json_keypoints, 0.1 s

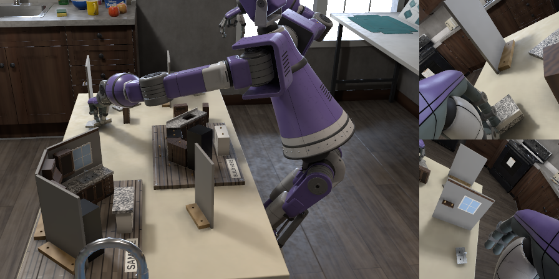R 346 -426 287, 0 0 -100, 99 17 0, 63, tips 15 7 124, 23 86 125, 6 85 125, -10 40 66. L 707 92 36, 15 -8 -98, -86 48 -17, 0, tips 15 -39 123, 24 -53 124, 6 -51 124, -10 -41 57. Base. Camera -326 1585 831, 32 -84 -44, -93 -36 1
{"right": {"points": [345.8, -425.4, 407.2, 305.1, -432.6, 287.2, 387.0, -418.4, 287.3], "thumb": [14.9, 7.4, 124.4], "index": [23.4, 85.5, 125.5], "middle": [6.5, 85.5, 125.3], "ring": [-10.1, 40.5, 65.8]}, "left": {"points": [688.2, 102.3, 154.3, 698.1, 97.2, 34.4, 715.2, 87.5, 37.9], "thumb": [15.2, -39.0, 123.3], "index": [23.6, -52.6, 124.4], "middle": [5.5, -51.5, 124.4], "ring": [-10.0, -41.1, 57.4]}, "base": [0.0, 0.0, 0.000]}

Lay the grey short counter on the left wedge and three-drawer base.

{"right": {"points": [345.6, -425.6, 407.4, 304.7, -432.8, 287.3, 387.0, -418.6, 287.4], "thumb": [15.0, 7.4, 124.4], "index": [23.4, 85.7, 125.5], "middle": [6.4, 85.6, 125.3], "ring": [-10.2, 40.9, 65.6]}, "left": {"points": [688.8, 102.6, 166.9, 698.4, 97.6, 46.9, 716.1, 87.6, 50.5], "thumb": [17.0, -56.1, 116.5], "index": [21.8, -46.0, 121.8], "middle": [5.3, -44.0, 120.4], "ring": [-10.0, -41.5, 56.5]}, "base": [-0.1, 0.1, 0.000]}
